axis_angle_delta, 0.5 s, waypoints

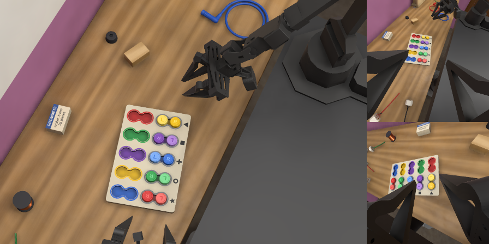R 341 -229 900, 55 44 -71, 47 -86 -17, 41. L 256 146 1045, 23 -78 -58, -97 -22 -9, 66. Camera 117 366 2234, 13 -35 -93, -90 -43 3

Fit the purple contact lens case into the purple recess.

right position: 2.2 8.2 -10.4; rotation: -0.70 0.60 -0.38 22.8
left position: 0.0 0.0 0.0; rotation: -0.74 0.61 0.28 0.1
